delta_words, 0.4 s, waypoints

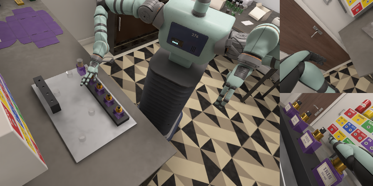R -164 738 640, -14 88 -45, -25 -47 -85, 25, tips 46 87 63, 22 120 81, 4 129 86. L 341 429 374, 0 100 0, 50 0 87, 81, tips 13 10 103, 18 -89 104, 3 -90 105. Base. Camera 784, 11 77 63, 99 -14 0

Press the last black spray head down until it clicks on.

R left 1 up 8 near 1 tipnear 1 open 1t500500500i500500500m500500500 L left 4 near 1 tipaway 0 B500500500
